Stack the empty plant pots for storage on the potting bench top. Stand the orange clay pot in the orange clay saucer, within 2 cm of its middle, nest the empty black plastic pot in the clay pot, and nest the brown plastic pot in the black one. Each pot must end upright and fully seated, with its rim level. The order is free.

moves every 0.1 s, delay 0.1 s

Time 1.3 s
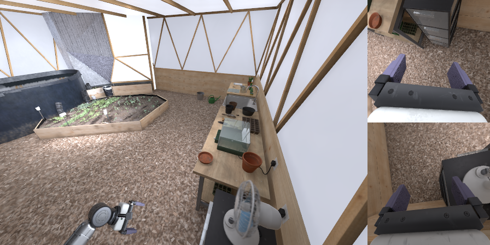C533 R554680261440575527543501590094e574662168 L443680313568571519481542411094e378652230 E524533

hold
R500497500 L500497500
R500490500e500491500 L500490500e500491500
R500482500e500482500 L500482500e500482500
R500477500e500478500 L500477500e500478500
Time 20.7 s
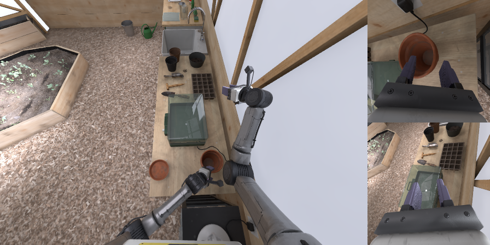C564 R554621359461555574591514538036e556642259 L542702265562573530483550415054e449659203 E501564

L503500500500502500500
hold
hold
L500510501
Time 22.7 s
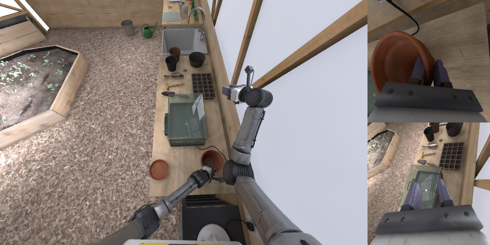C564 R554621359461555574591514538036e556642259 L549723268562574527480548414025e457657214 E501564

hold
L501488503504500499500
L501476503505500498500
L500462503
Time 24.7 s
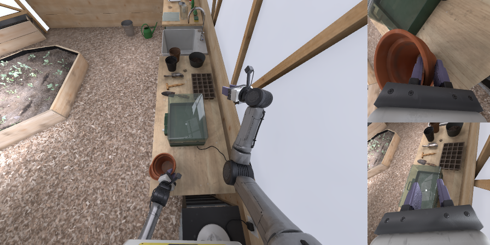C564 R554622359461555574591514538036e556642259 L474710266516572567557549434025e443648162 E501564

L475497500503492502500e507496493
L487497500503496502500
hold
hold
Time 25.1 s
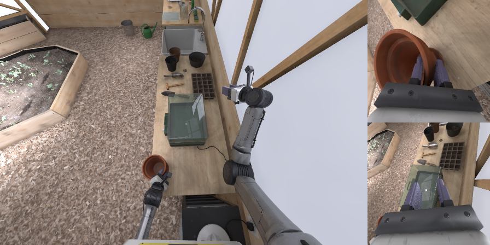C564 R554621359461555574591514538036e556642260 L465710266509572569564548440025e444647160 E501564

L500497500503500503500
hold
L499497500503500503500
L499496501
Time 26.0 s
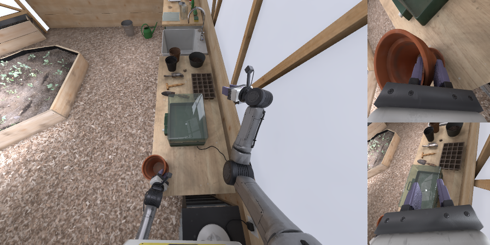C564 R554621359461555574591514538036e556642259 L465710266508571570563550441025e445646160 E501564

hold
hold
hold
L499503499499500504500
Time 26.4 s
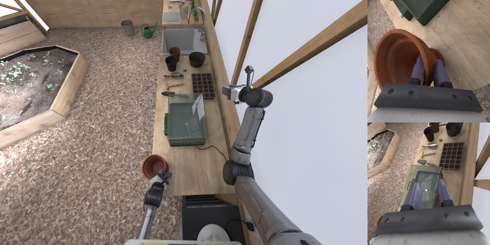C564 R554621359461555574591514538036e556642259 L465710266508571570563551441025e445647160 E501564

L499511498497500505500
L499515498497500504500
L499516499499500504500
L498515500e501504508
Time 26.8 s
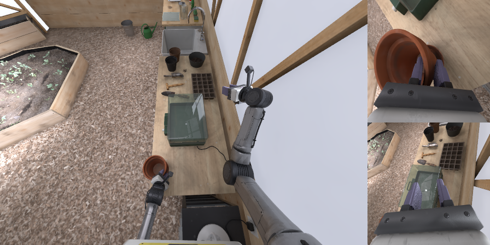C564 R554621359461555574591514538036e556642259 L465717266506576565561549438025e448648163 E501564

L499512500e499503507
L498505500e503501503
Le507499500
Le504500500
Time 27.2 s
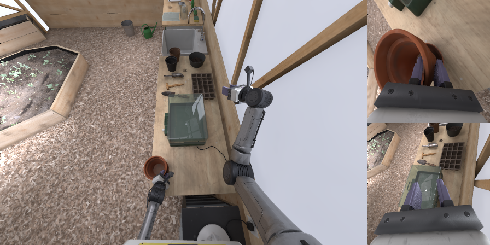C564 R554621359461555574591514538036e556642259 L465721266505575566561550438025e446649165 E501564

Le504500500
Le504500500
Le505500500
L500502500499500499525e505500500
Le505500500
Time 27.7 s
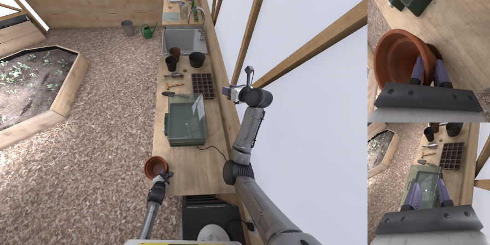C564 R554621359461555574591514538036e556642259 L465721266506576565561549438025e447649165 E501564

hold
hold
hold
hold
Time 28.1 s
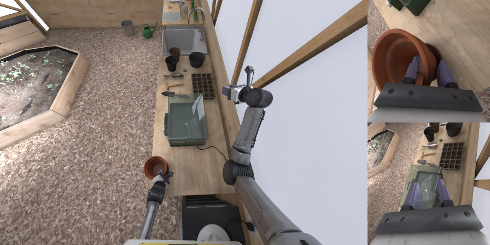C564 R554621359461555574591514538036e556642259 L465721266506576565561549438050e447649165 E501564

hold
hold
L500499498
L500493493499500500500
L500486488
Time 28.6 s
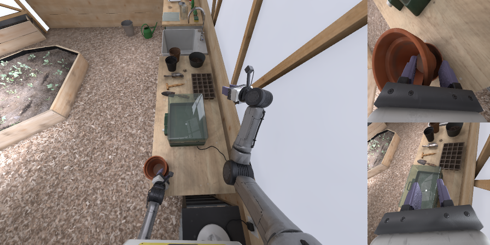C564 R554621359461555574591514538036e556642259 L465720265505576565561549438050e447648163 E501564

L500476486
L499467487e493488479
L499459490500500499500
R499501500 L499455496500500498486
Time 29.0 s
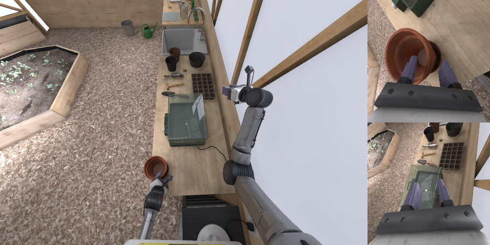C564 R554621359461555574591514538036e556642259 L464707259506576564561548437050e445643154 E501564

R499508497e490503495 L500462513500499493500
R498517494500501500500e481506490 L501471531499497488500
R495527491500502500500e482510483 L500479542499496485500
R494534489499503499500 L502484545500496483500
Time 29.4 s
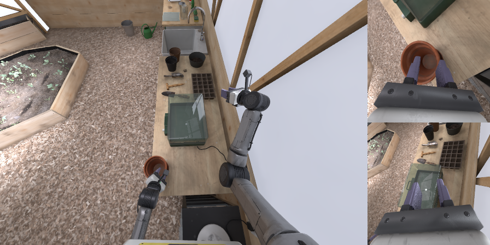C564 R553628357461555574592514537036e551645255 L465693270515576564570537439036e441647161 E501564

R494541486499503499500 L501487545500496483500e488520541
R492543486500503500500 L501487545499496483500e490518542
R493545485500503500500 L502486544499496483500e494515542
R493545485499503500500 L501486544499496483500e496512541
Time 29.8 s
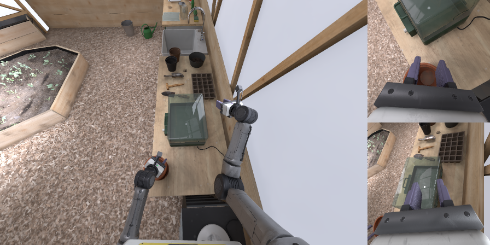C564 R550647351465556576594514533036e546651243 L466687289530570564581516444036e437655179 E501564

R493545485499504500500 L501486544499496483500e497510542
R493543486500504500500 L501486544500496484500e499508541
R493540486500503499500e499508476 L501487541500496485500e500506538
R494534488499502499500e503507480 L500489536500497487500
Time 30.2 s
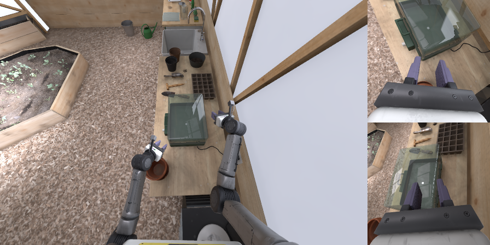C564 R547666345470556577595514527036e542655231 L466682308543562566586495449036e437659197 E501564

R496525491 L501491527500498490500
R497518494500501500500 L500493519500498493500
R499509497 L500497509
hold
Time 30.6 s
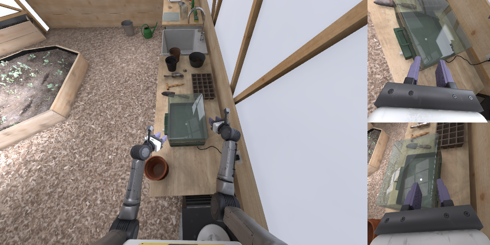C564 R546674342471557577596513526036e542656227 L466679317548557567586485451036e437659205 E501564

R500500500 L500500500500500500500
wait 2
B502501501
B506501502
B511500502
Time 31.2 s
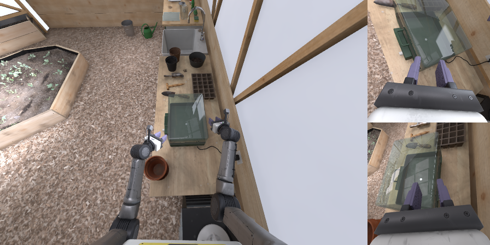C564 R545674342471557577596514526036e542656227 L466679317548557567586485451036e437659205 E501564

B515500503
B520501505
B524502507
B528501507
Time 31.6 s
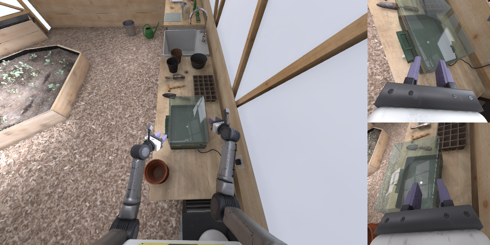C564 R546674342471557577596513526036e542656227 L466679317548557567586485451036e437659205 E501564

B532501508
B536502509
B540501510
B544500511
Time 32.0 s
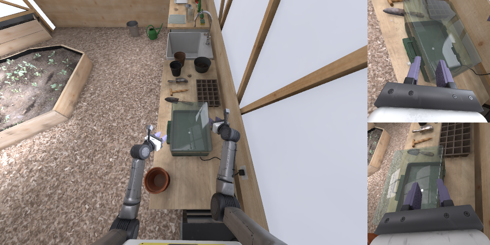C564 R545674342471557577596514526036e542656227 L466679317548557567586485451036e437659205 E501564

B548500512
B551500513
B554500514
B557499514
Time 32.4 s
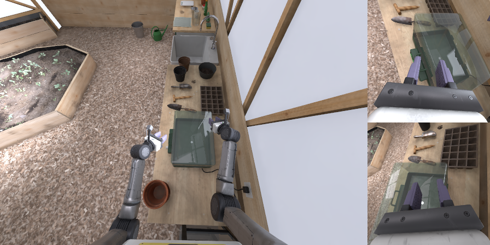C564 R546674342471557577596513526036e542656227 L466679317548557567586485451036e437659205 E501564

B560498515
B563498516
B565497516
B567495517
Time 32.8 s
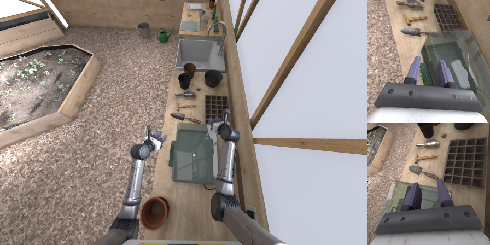C564 R545674342471557577596513526036e542656227 L466679317548557567586485451036e437659205 E501564

B569495517
B571494518
B572492518
B573491518
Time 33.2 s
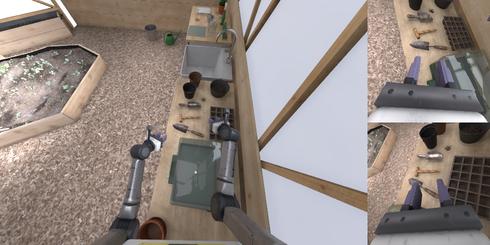C564 R545674342471557577596513526036e542656227 L466679317548557567586485451036e437659205 E501564

B574491518
B574490519
B574488519
B574487518
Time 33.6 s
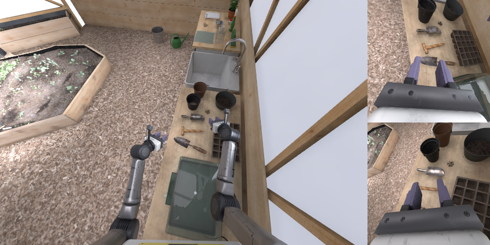C564 R545674342471557577596513526036e542656227 L466679317548557567586485451036e437659205 E501564

B574486518
B573485519
B571484518
B570484518
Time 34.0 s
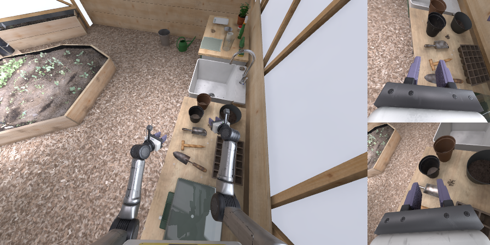C564 R545674342471557577596513526036e542656227 L466679317548557567586485451036e437659205 E501564

B569483518
B566482517
B564483516
B562483516
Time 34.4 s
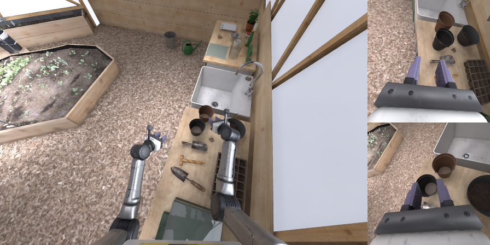C564 R546674342471557577596513526036e542656227 L467679317548557567586485451036e437659205 E501564

B559481516
B556481515
B554483514
B550483513
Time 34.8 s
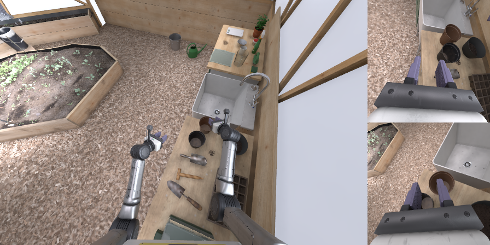C564 R546674342471557577596513526036e542656227 L466679317548557567586485451036e437659205 E501564

B546483512
B543484512
B540485511
B537486510
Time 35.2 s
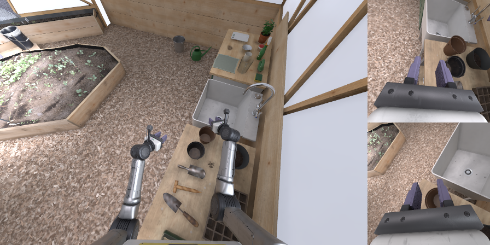C564 R545674342471557577596513526036e542656227 L466679317548557567586485451036e437659205 E501564

B533487509
B528489508
B524490506
B520491505
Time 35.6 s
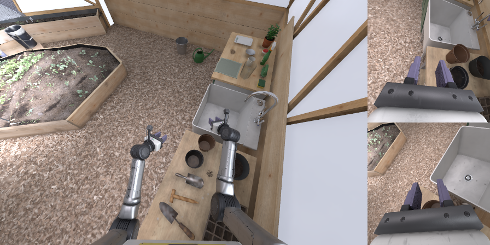C564 R545674342471557577596513526036e542656227 L466679317548557567586485451036e437659205 E501564

B517493505
B513495504
B508496502
B504498501
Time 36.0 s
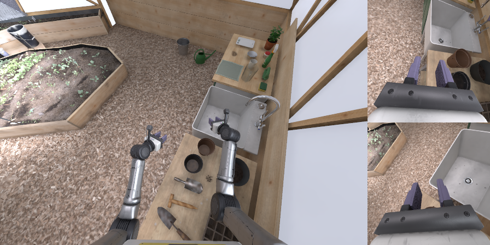C564 R545674342471557577596513526036e542656227 L466679317548557567586485451036e437659205 E501564

hold
hold
hold
hold
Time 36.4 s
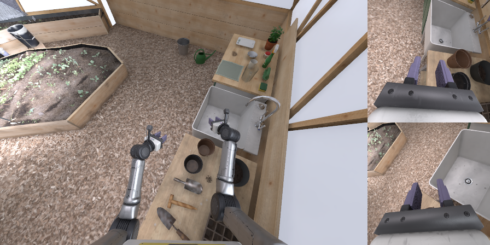C564 R546674342471557577596513526036e542656227 L466679317548557567586485451036e437659205 E501564

hold
hold
R502506494500499500500 L508504495500503500500
R504513487500498500500 L516510489500506500500
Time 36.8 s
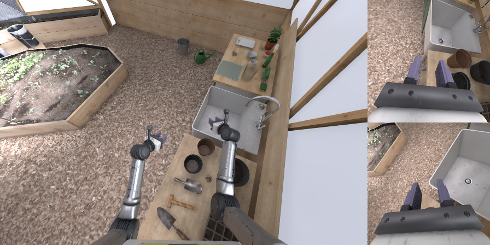C564 R546675341471557577595514526036e543656226 L468679317549557566585485450036e437659205 E501564

R507520480500497500500 L525516482500509500500
R507523477500497500500 L531519479500511500500
R508526474500497500500 L536521476500513500500
R509528472500496500500 L538523475500515500500
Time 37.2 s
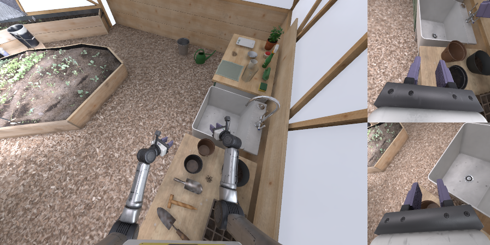C564 R549684331467557576594513531036e547658216 L480687308559557557576486437036e437659201 E501564

R510530471500496500500 L538524473500515500500e494500497
R509529472500496500500 L538523474501514500500
R508526474500496500500 L534521476500513500500
R507522477500496500500 L530518479500512500500
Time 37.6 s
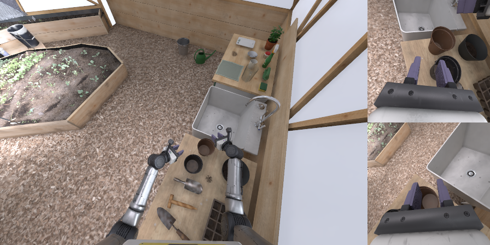C564 R553697319463557573592513536036e553659206 L497697297569557544561486422036e436659200 E501564

R505517483 L523514484500510500500
R504513487500498501500e510500491 L516509489500507500500
R502507493e508500495 L508504495
Re503500499
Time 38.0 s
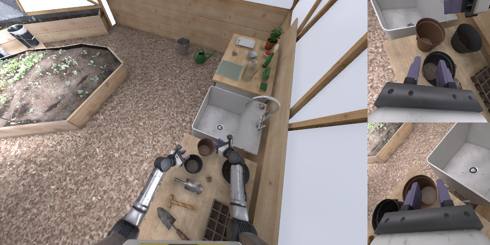C564 R555702313460556572591514539036e557659201 L504701291574557537552486416036e437659201 E501564

hold
hold
hold
hold
L500500500
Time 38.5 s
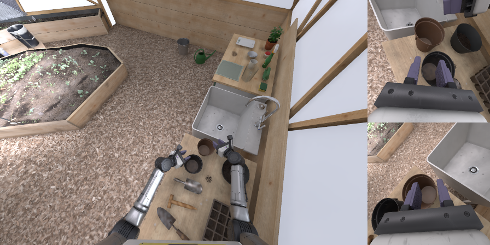C564 R554702313460556572591514539036e557659201 L504701291574557537552486416036e437659201 E501564

L500501499
hold
hold
hold
R498508504 L504507502
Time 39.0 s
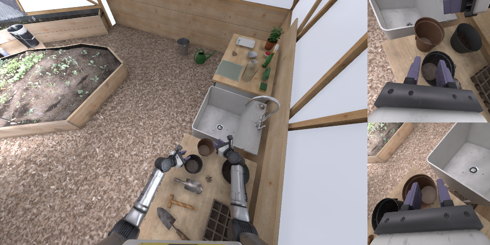C564 R554702313460556572591514539036e557659201 L504702291574557537552486416036e437659201 E501564

R497516508499500499500 L508515505
R496522512 L512521508
R496525513 L513524509500500499500
R496525510 L510524506
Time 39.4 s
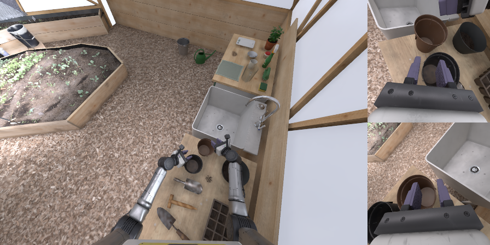C564 R553711318460557572591514539036e557659208 L509710294574556536552486416036e441659207 E501564

R497522506500500500486 L506522504500500500486
R498519502 L504519502
R500515501 L503515501
R500509501 L501509500
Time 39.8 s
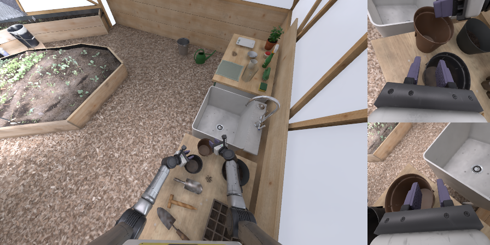C564 R552720320460557572591514539036e557659213 L511718295574556537552486416036e443659211 E501564

hold
hold
R500500500500500500484 L499500500500500500478
hold
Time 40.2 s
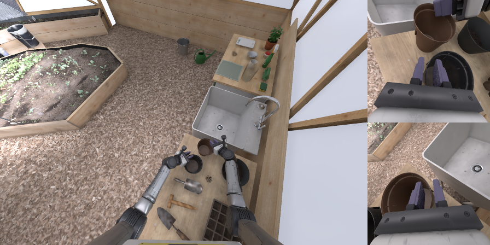C564 R552721320460557572591514539014e558659214 L511719295574556536552486416014e443659212 E501564

hold
hold
hold
R500499500500500500497
